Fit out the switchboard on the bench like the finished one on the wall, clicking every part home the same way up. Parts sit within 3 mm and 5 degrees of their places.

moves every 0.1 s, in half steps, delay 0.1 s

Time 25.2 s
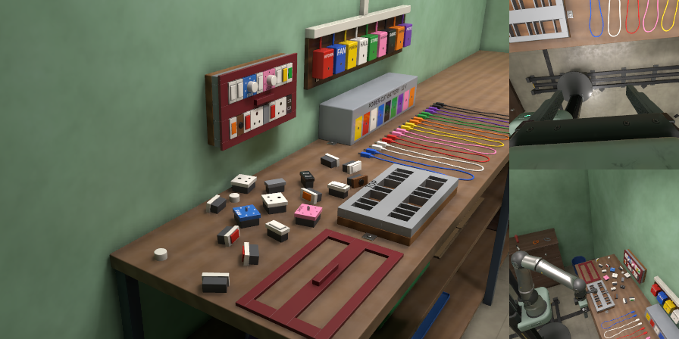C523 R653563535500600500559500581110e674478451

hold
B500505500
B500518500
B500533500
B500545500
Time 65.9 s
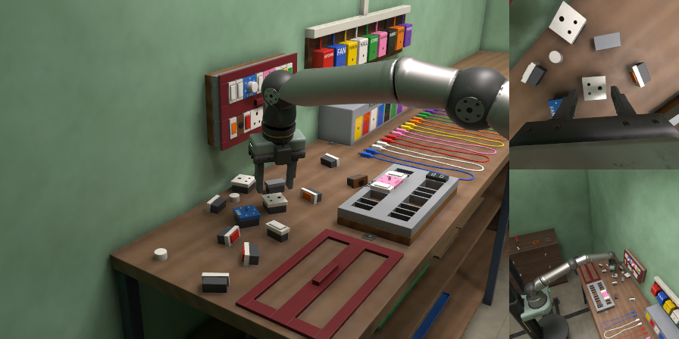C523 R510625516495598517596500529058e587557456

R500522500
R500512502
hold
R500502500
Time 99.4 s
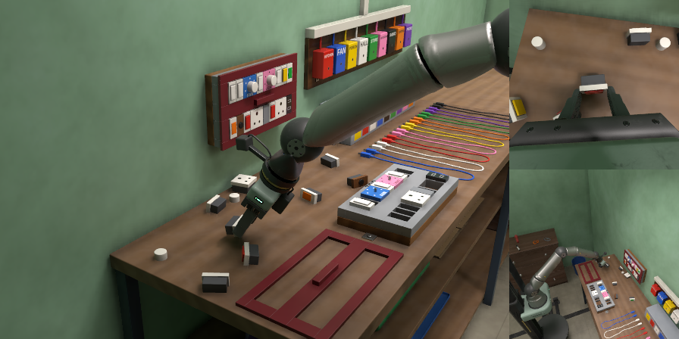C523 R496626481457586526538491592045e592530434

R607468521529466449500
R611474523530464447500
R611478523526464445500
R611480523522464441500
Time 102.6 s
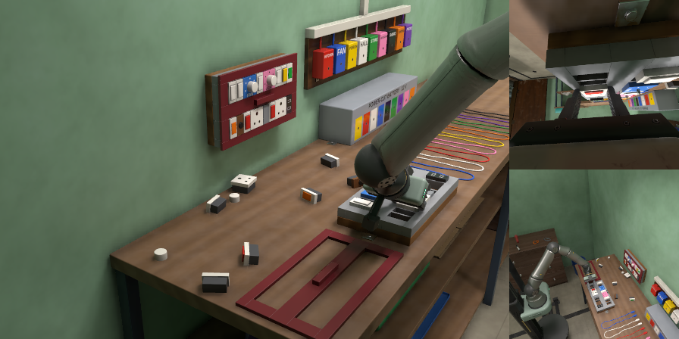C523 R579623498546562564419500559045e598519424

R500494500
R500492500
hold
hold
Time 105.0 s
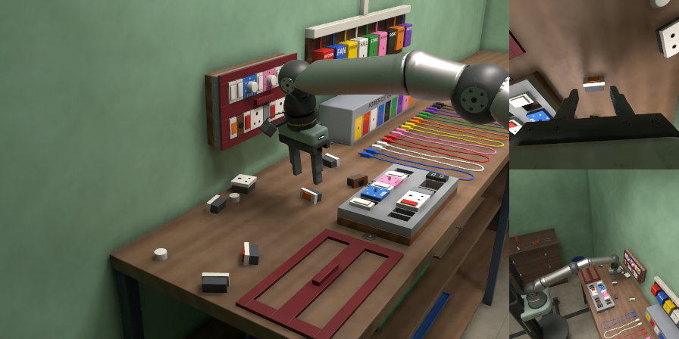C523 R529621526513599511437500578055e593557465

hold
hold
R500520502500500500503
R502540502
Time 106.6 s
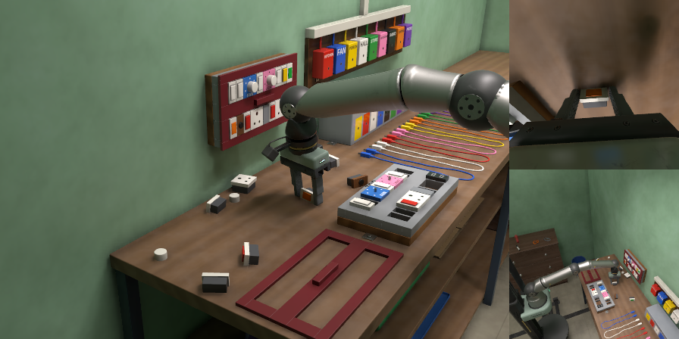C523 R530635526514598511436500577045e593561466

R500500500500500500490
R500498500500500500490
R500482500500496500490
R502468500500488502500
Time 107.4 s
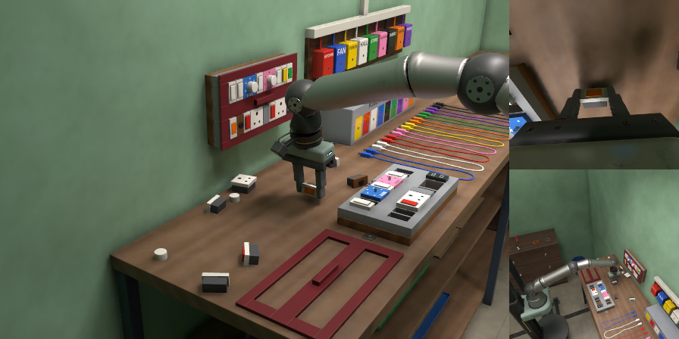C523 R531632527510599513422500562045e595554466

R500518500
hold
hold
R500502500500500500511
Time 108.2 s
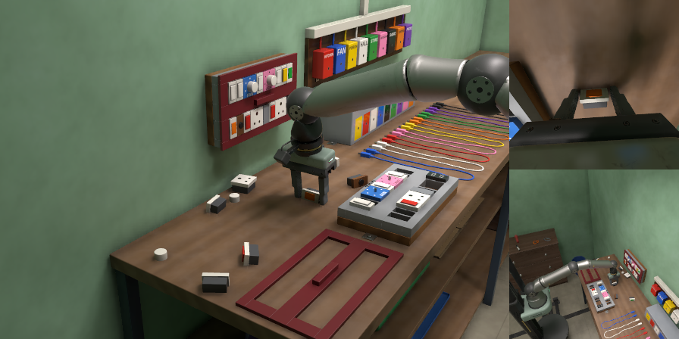C523 R531635527510599514419500559056e595554466

R496464494508500494500
R494464490522500485500
R492472488535500475500
R488478486541500469500
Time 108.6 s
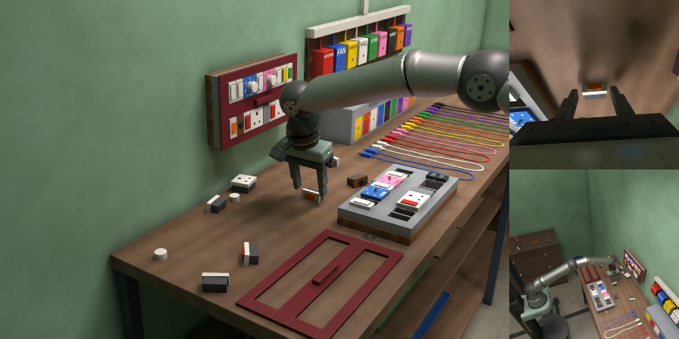C523 R530628525518595525419500559056e593551461

R488478486543500467500
R488478484537500473500
R488478484527500481500
R494486490514500490500
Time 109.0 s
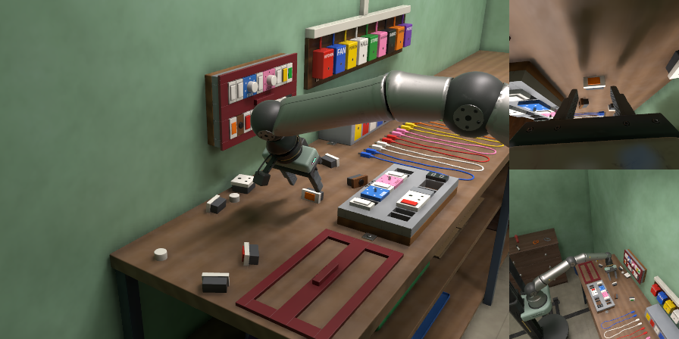C523 R528623522537578551419500559056e583557449

hold
hold
hold
R504516508500500500503
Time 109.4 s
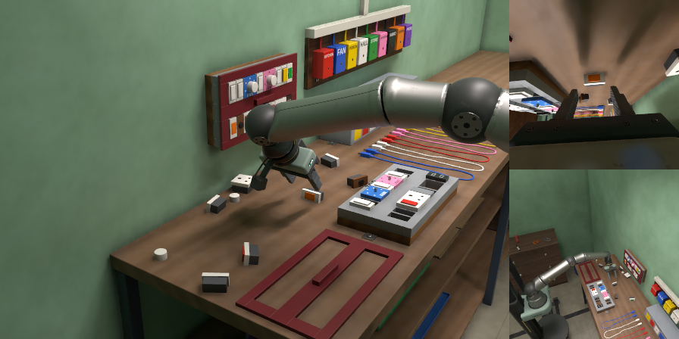C523 R527622521539575554419499559056e582559446

R508532514
R510538516498500498500
R510534514
R508530512500502500500
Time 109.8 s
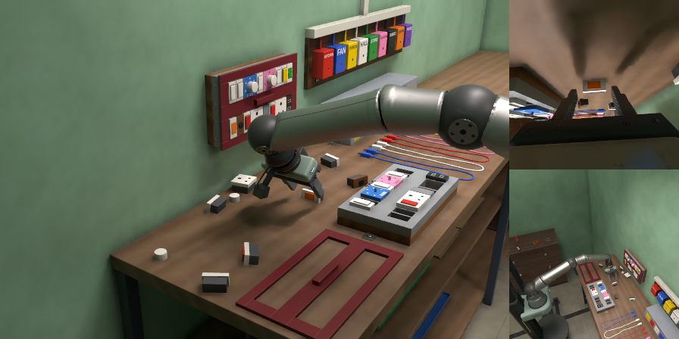C523 R529629523539575553419500559059e582562448

R508524508
R504516506
R502508504
hold
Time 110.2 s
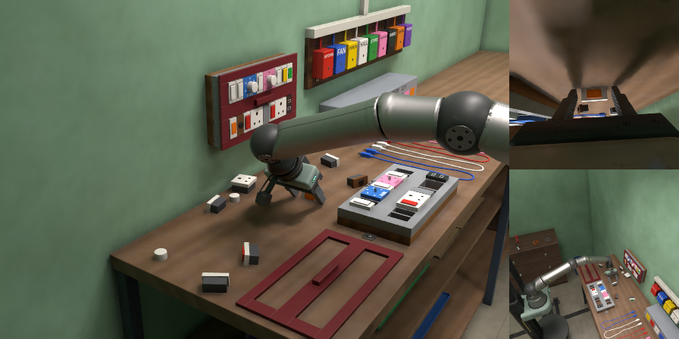C523 R530633525540575553420500560059e581565449

hold
hold
R500500500500500500460
R500500500500500500460
R500500500500500500460
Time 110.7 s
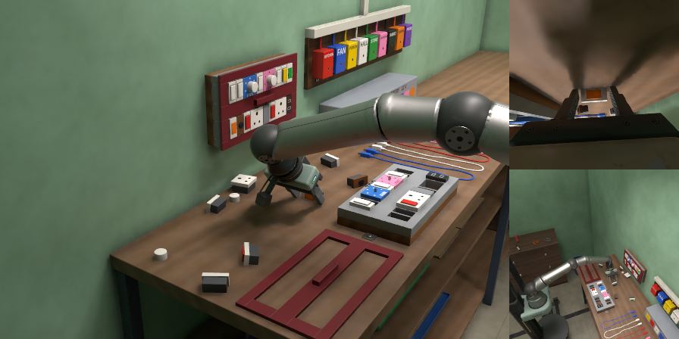C523 R530634525540575553420500560045e581565449

R500500500500500500490
R498488496500500500490
R496464490498500500490
R507448478488500508500
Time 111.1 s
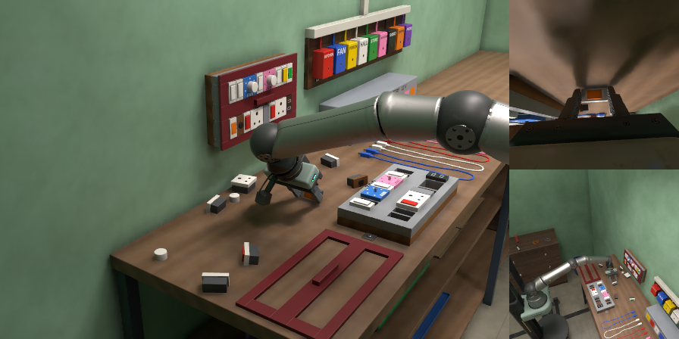C523 R530632525540575553420500560045e582565449

R529448463471500521500
R550450447457500531500
R562456438445500538500
R570464432439500544500
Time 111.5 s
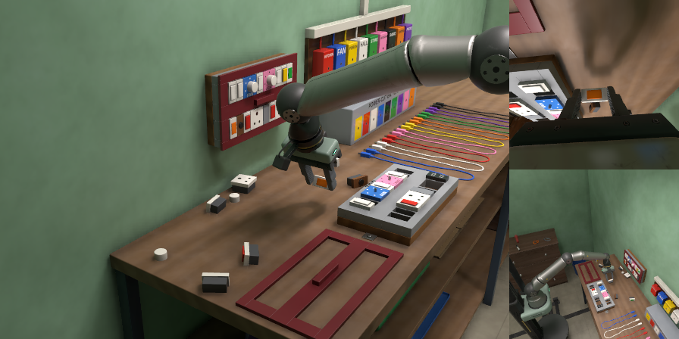C523 R537620515525591532419501559045e591540449

R576470432437500546500
R576474432437500546500e627424542
R576480434437500544500
R574484436437500544500
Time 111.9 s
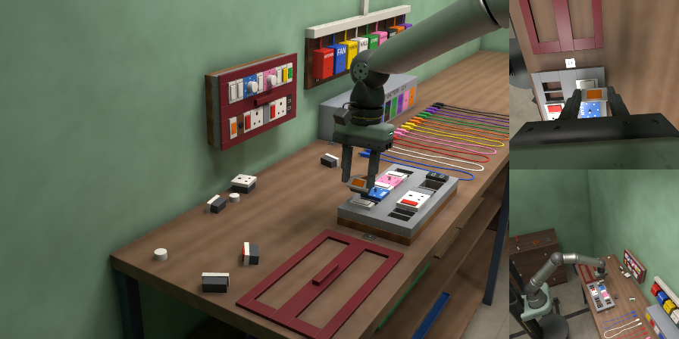C523 R554614500491599486419501559045e619516457

R570492442441500542500
R559502450449500539500
R539518467465500527500
R522528485480500513500
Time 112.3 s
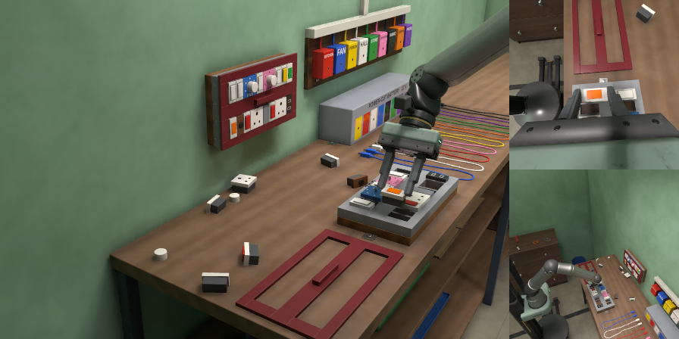C523 R569614488464579450419500559045e642512467

R508520492
R502506498498500502500
hold
hold
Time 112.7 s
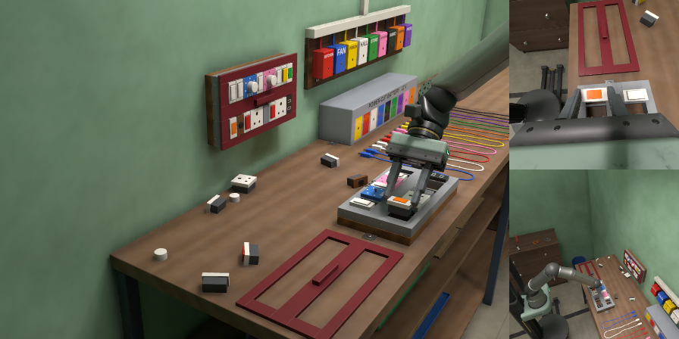C523 R570617486461574446419500559045e645515472

hold
R500508502502500500500
R500516502502500498500
R500520502502500498500
R500520500
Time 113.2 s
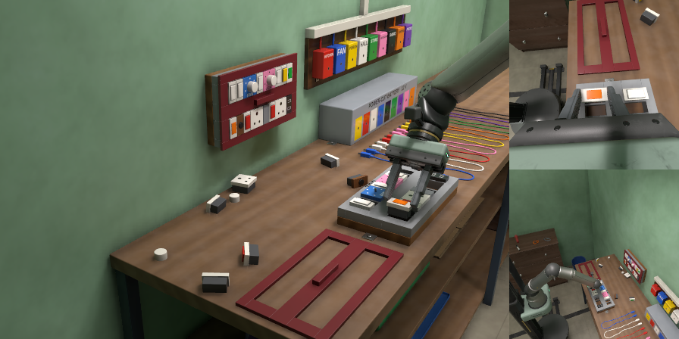C523 R570618487461575446419500559045e644516472

R502514500
hold
hold
R500516500
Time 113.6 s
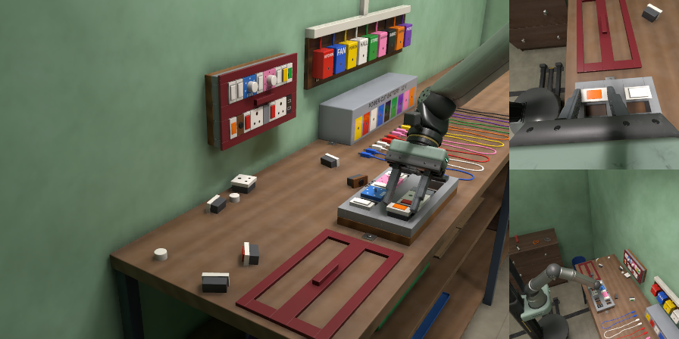C523 R570621487461575446419500559045e644517473

R500526500
R500530500
R500532500
R500534500
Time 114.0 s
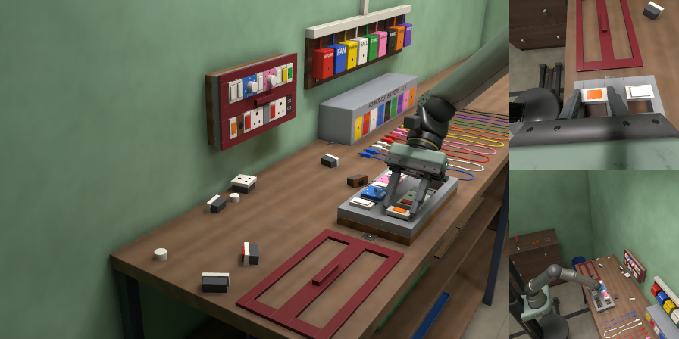C523 R570623487461575446419500559045e644518475

hold
R500512500
R500496500
R500492500
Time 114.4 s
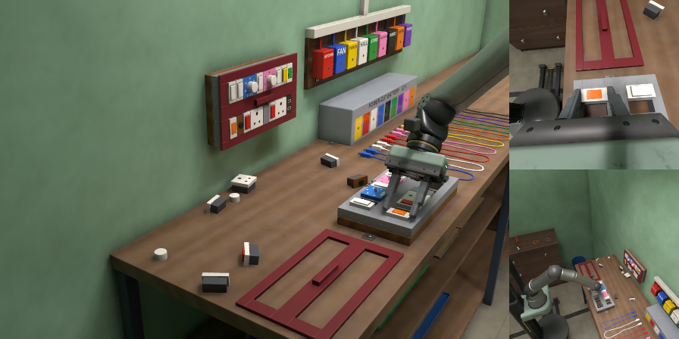C523 R570624487461574446419500559045e644519475

hold
hold
R500494502500500500510
R500496502
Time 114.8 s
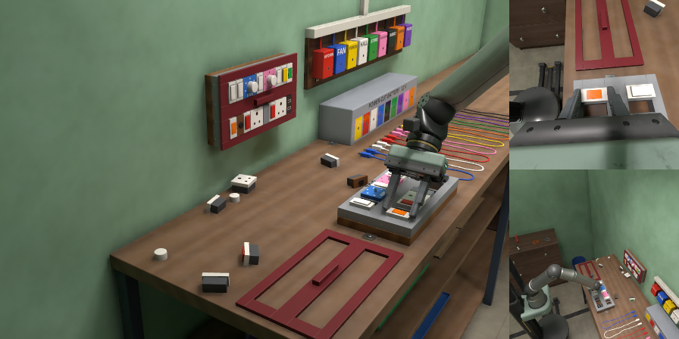C523 R570624487461576447419500559045e644518474

R502496502
R502496502
R506476508498502498500
R511458518500506494500
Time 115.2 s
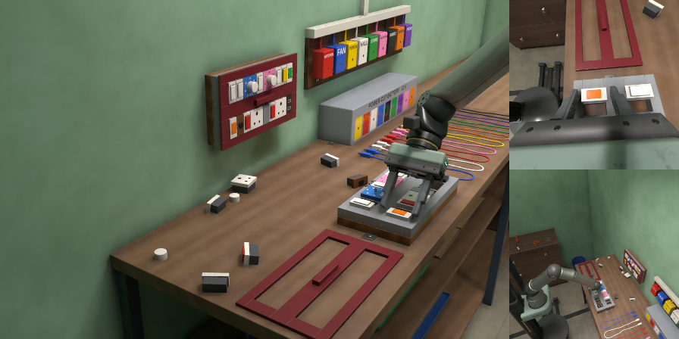C523 R570622487461576447419500559055e644517474

R507462534503524482500
R501478546503546468500
R497492550503558462500
R495498552505562464500
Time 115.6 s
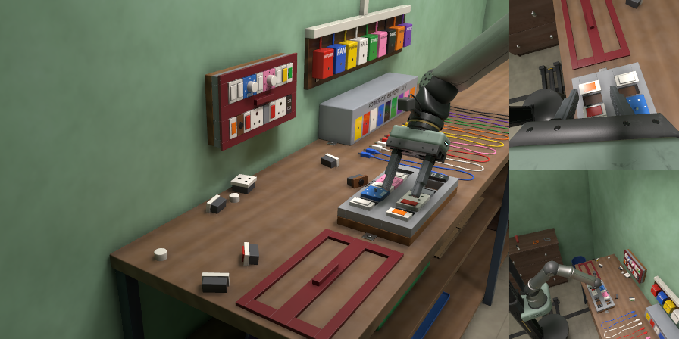C523 R572615494463581455433509573055e643513468

R492504554507564468500
R490506554509566472500
R490508554509570476500
R490510554509570478500
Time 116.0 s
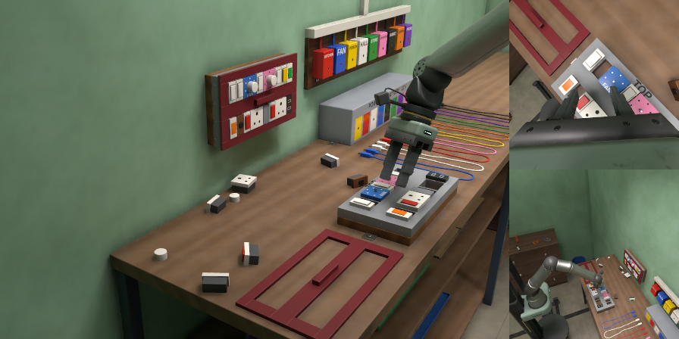C523 R570615506468592477479517596055e636510462

R490510556510570484500
R488512560512572488500
R488514564512572492500
R486516568514572496500e441522480
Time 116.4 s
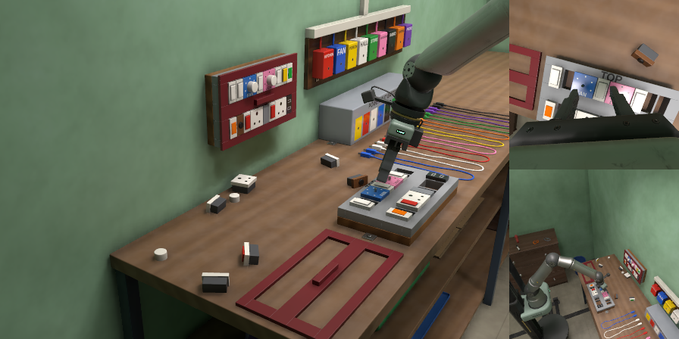C523 R568618519474596501535509593055e627511457

R486516574516570500500
R486514578516564504500
R488512576512546504500
R490510564506526502500
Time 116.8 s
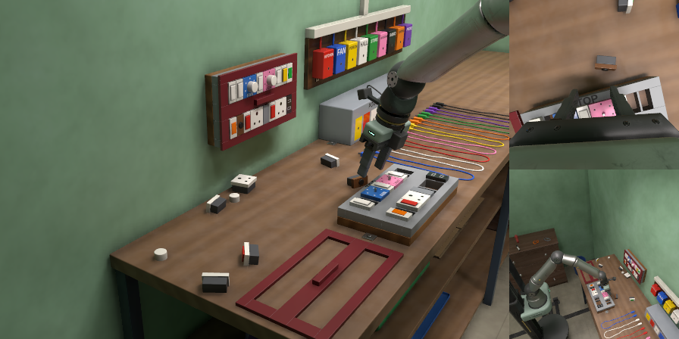C523 R565621535480595524577500564055e615518454

R495506538504512502500
hold
hold
R500502500500500500500
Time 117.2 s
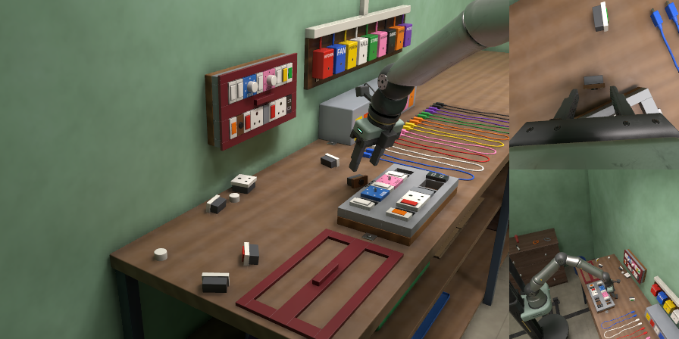C523 R563622544482594529585500553055e611523457

R500504500500500500503
R498518502
R496534506
R494540508
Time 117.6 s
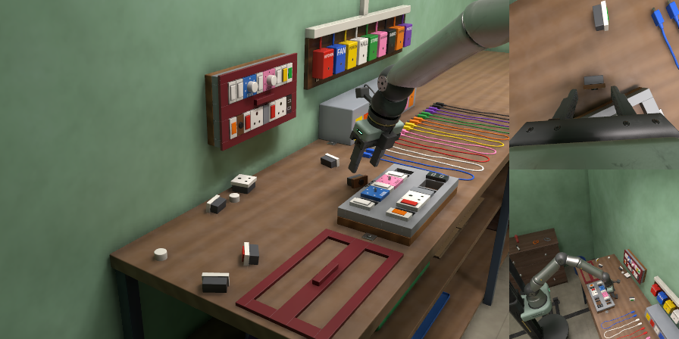C523 R563624544482594529585500553058e610524458

R496536506500498500500
R496530504
R498524504
R498516502
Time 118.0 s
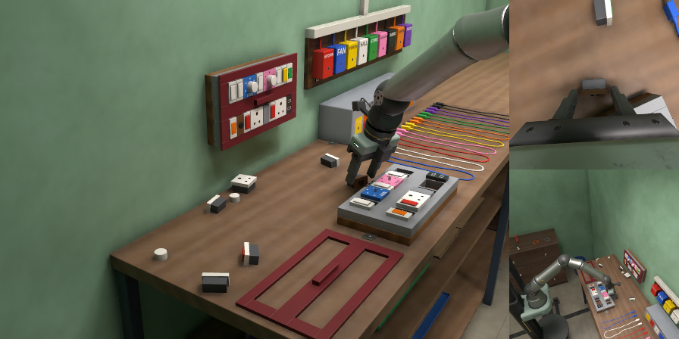C523 R562632546482594529584500554058e608528461

R500510502
hold
hold
hold
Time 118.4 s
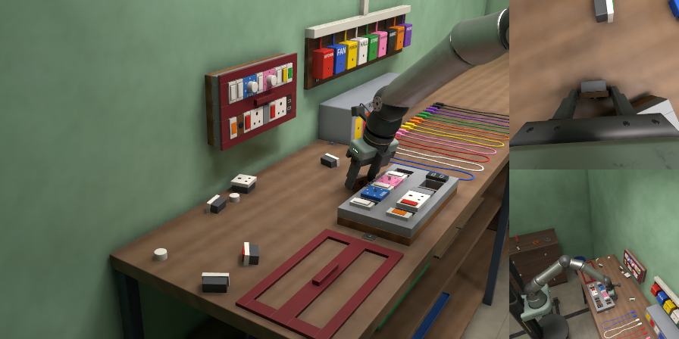C523 R562634546482594529584500554058e608530462

R500500500498500500460
R500500500498500500460
R500500500500500500460
R498500498500500500490
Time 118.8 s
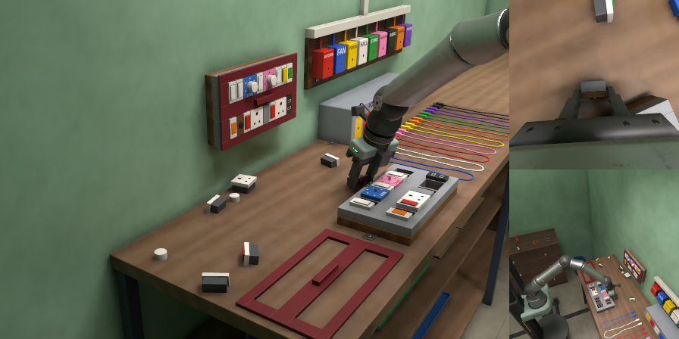C523 R562634546482594528584500554045e608530462

R498490498500502500490
R496474496500506500490
R488468494498520500500
R474478491498540498500
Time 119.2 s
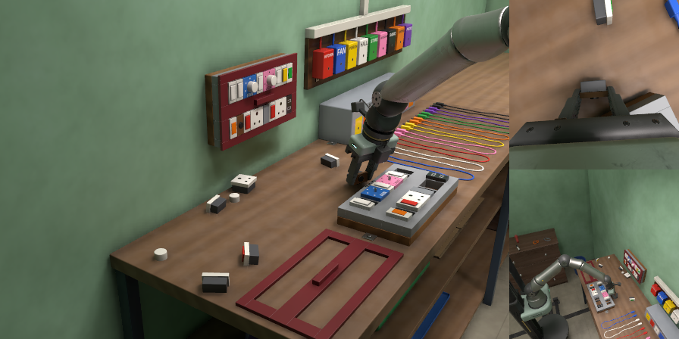C523 R561631545483594529586500550045e608529461

R462492489498552498500
R458500491500558498500
R462506493502556498500
R464514491504550500500
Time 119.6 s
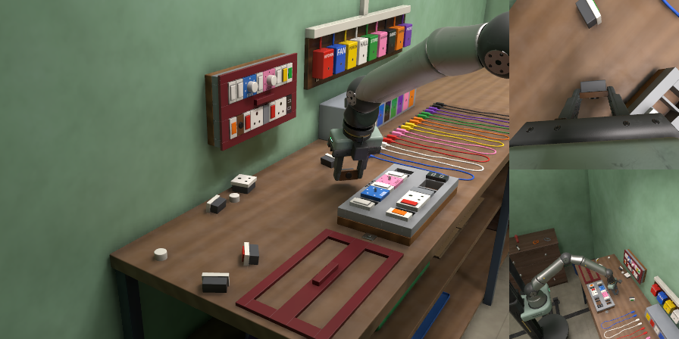C523 R553629543497595532599499513045e597535453

R476520493504536500500
R488526498502518500500
R496522500
R500510502
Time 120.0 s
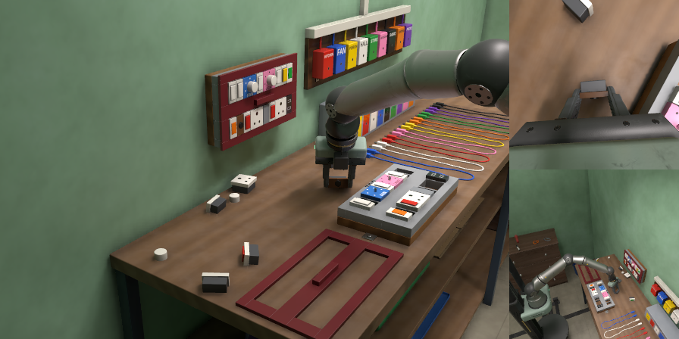C523 R548634542504594534600499490045e589545449

hold
hold
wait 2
R500502500500502500511
hold
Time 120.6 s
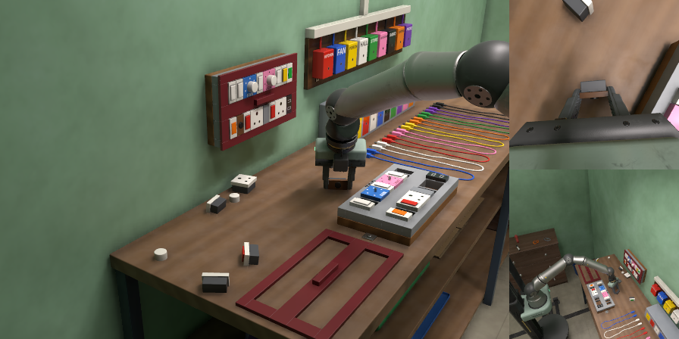C523 R548634542504594534600499490046e589546450

R500502500
hold
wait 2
R500488496502500500500
R498468492506500500500
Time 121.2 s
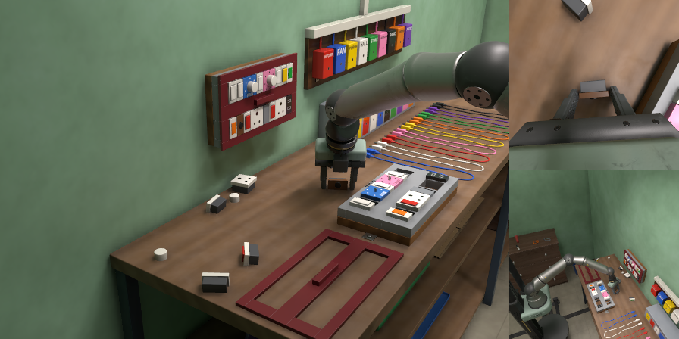C523 R549635542504594534599499490056e588546450

R498458486520500499500
R499464478538500495500
R495466472546500495500
R495468472540500495500
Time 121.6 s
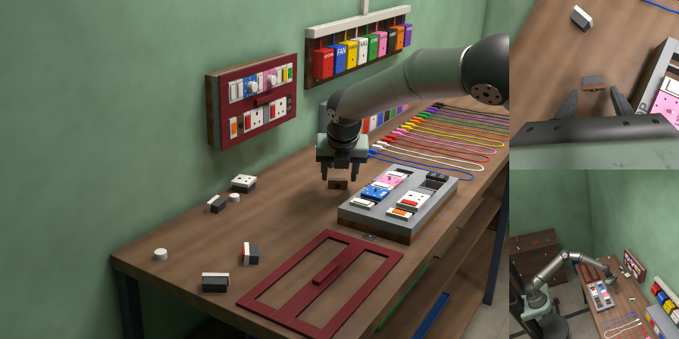C523 R548626538506585552599500490056e586541438

R499476480528500497500
hold
hold
R500502500
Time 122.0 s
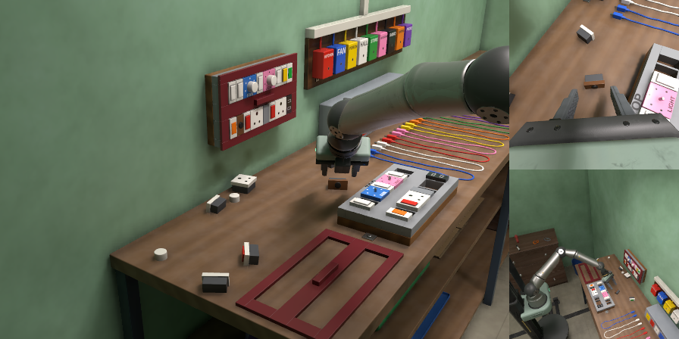C523 R548622535507575566599500490056e581543422

hold
hold
R502516508500500500503
R502532516
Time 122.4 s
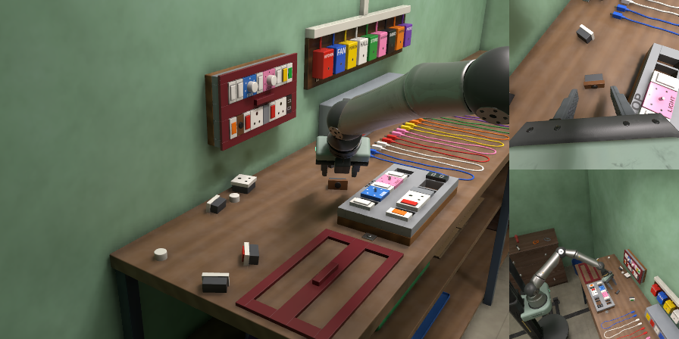C523 R548623535507575566599500490056e581543422

R501538520
R501534518
R502528514
R500522510
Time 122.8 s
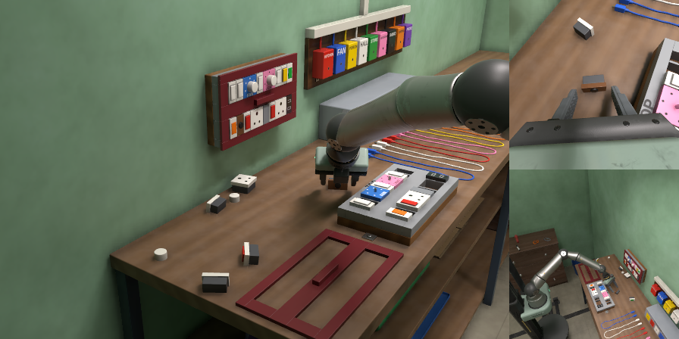C523 R548631539507575566599500490059e580548426

R500516506
R500510504
hold
hold
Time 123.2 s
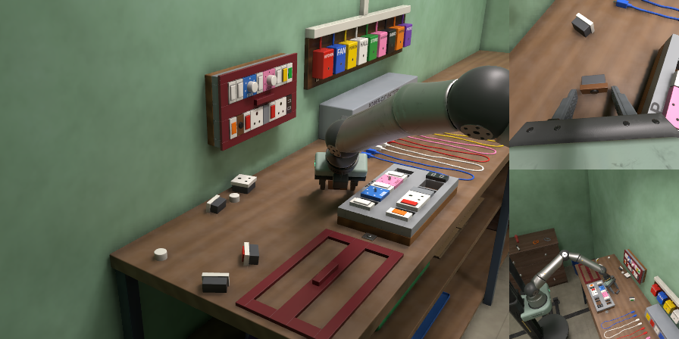C523 R548634540507575566599500490059e579551428

hold
R502500502500498500460
R502500502500498500460
R500500500500500500460
R498500498500500500490
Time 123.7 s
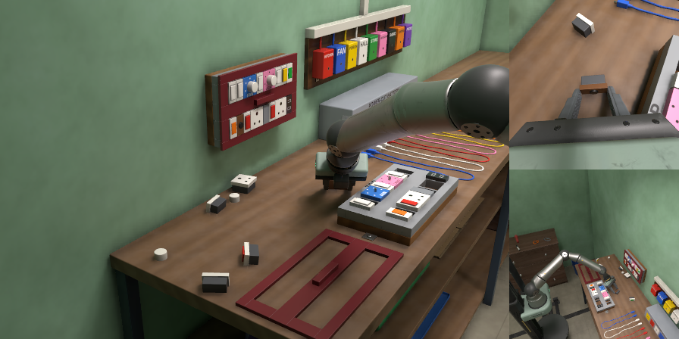C523 R548634541506575566600500491045e579550428

R498488496500500500490
R500468490500500500490e503486482
R505448476492502506500e516454484
R513438458478506513500e544410501
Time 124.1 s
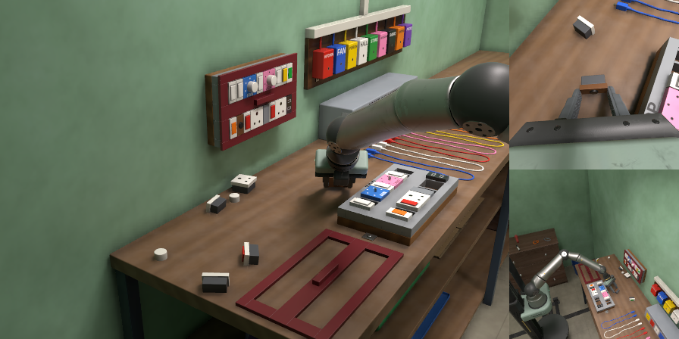C523 R548630540506575566600500490045e579549426

R530440443459510523500e571384524
R538450431445514530500e591382541
R542460425439518532500e597400551
R542468423435518530500e591424553
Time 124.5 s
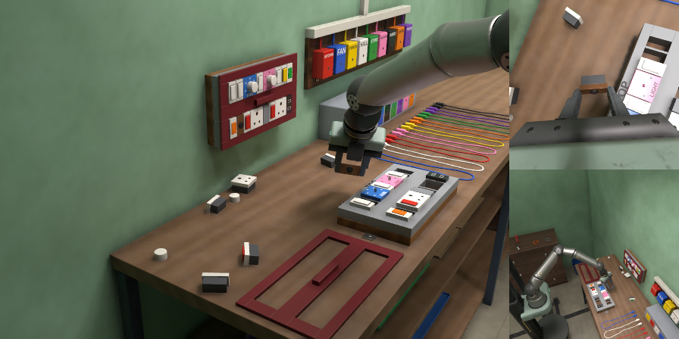C523 R554618528496590543597513481045e593526430

R540472423433516528500
R540478423431518526500
R542484425431518522500
R542490427429518520500
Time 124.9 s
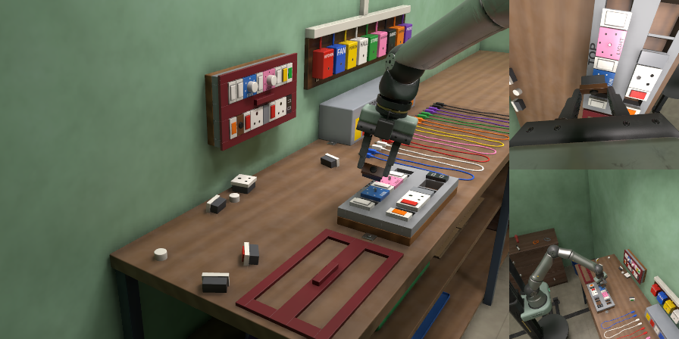C523 R563612511479598497590518460045e611513440

R540498431431516518500
R538510435438512514500
R529522451452510509500
R515536474472506503500
